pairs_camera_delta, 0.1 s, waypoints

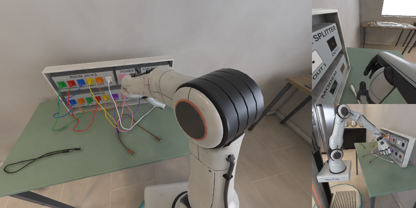R 12 -28 818, -7 25 97, 100 4 6, 12, tips 24 43 155, 25 90 157, 9 62 105, -14 57 94, -30 55 84. Base. Camera 660, 0 -72 -70

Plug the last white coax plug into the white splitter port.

position x=+0 y=-1 z=-1 rotation rx=+0.0 ry=-0.3 rz=-0.1 grip=-1 thumb thumb_x=+0 thumb_y=+0 thumb_z=+0 index index_x=+0 index_y=+0 index_z=+0 middle middle_x=+0 middle_y=+0 middle_z=+0 ring ring_x=+0 ring_y=+0 ring_z=+0 little little_x=+0 little_y=+0 little_z=+0 | base forward=+0 left=+0 turn_left=+0.0
